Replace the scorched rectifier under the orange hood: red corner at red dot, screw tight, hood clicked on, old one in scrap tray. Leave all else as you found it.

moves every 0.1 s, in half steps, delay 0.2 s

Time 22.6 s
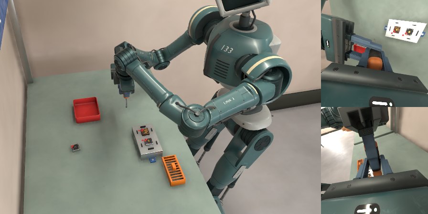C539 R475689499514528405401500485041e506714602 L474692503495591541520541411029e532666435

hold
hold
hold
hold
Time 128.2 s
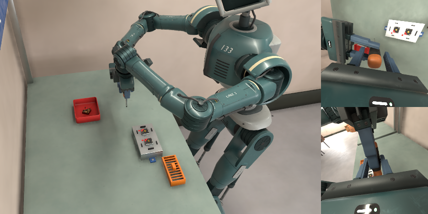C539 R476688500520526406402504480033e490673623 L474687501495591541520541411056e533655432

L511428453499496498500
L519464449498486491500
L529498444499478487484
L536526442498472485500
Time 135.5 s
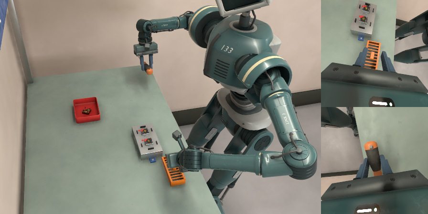C539 R491728601508598480408500462033e546686656 L523732456480571568596500528040e602668401

hold
R500506500
R500516500
R500528500
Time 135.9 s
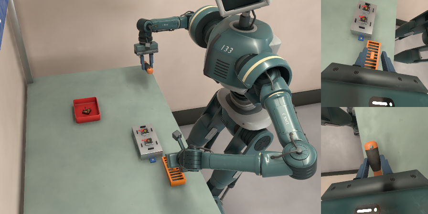C539 R491728602508598481408500462033e547686656 L522732456480571568596500528040e602668401

R500540500
R500548500
R502554501
R500554500
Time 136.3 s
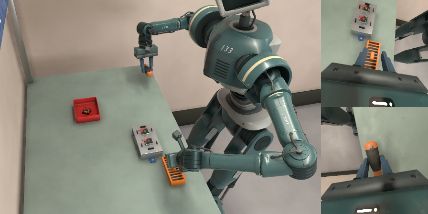C539 R491735602508598480408500462033e548687656 L522732456480571568596500528040e602668401

R499552502
R499544502
R500536500
R501528498
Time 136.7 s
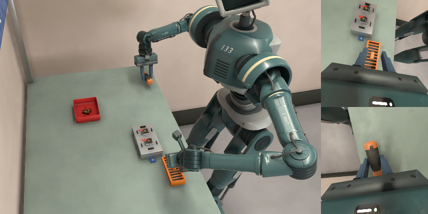C539 R491746602508598480408500462033e548688655 L522732456480571568596500528040e602668401

R500520500
R500512500
R499512502
R499512502502500501500
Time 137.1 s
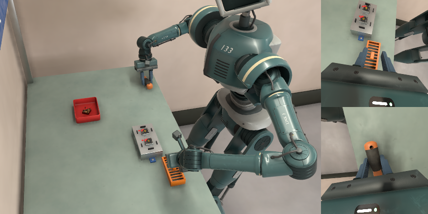C539 R491751602508598480408500462033e548689655 L523731456480571568596500528040e602668401

hold
hold
R499512502500500500530 L497510503
L496522507
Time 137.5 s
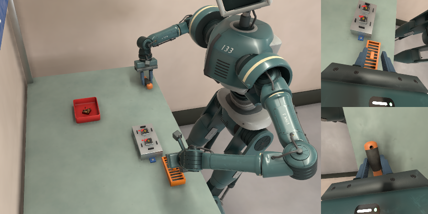C539 R491751602508598481408500461033e548689655 L523732456480571568596500528040e602668401

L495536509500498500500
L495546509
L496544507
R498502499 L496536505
